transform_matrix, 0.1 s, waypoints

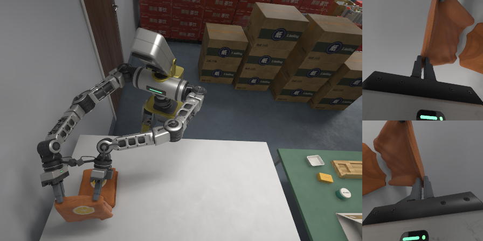R 742 -129 1076, 62 50 -60, 56 25 79, 7. L 685 -7 1075, 78 15 -61, -56 -26 -79, 7. Base. Camera 809 318 1892, -61 -13 -78, -33 94 10
right matrix: -0.547 0.559 0.623 0.742 0.829 0.254 0.499 -0.129 0.121 0.789 -0.602 1.076; gripper: 0.007
left matrix: 0.279 -0.560 0.780 0.685 -0.953 -0.261 0.153 -0.007 0.118 -0.786 -0.607 1.075; gripper: 0.007
base: 0.000 0.000 0.000

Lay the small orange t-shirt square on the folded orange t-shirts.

right matrix: -0.542 0.588 0.600 0.734 0.831 0.267 0.488 -0.133 0.127 0.763 -0.633 1.052
left matrix: 0.283 -0.586 0.759 0.676 -0.952 -0.271 0.146 -0.010 0.120 -0.764 -0.635 1.050
